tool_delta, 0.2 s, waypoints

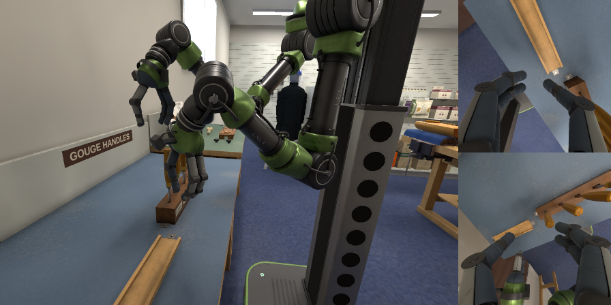R -205 86 596, -5 100 -3, 47 5 88, 65, tips 0 -41 145, 12 41 147, -12 41 147. L -95 218 444, -6 100 -7, -77 0 64, 27, tips 0 23 146, 12 -21 147, -12 -21 147. Base. Camera 1185, 1 28 96, 100 -4 0

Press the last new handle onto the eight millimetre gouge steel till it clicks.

R506489479504502500501t500499500i500500500m500501500 L500500500500500500501t500500500i500499500m500500500 B500500500
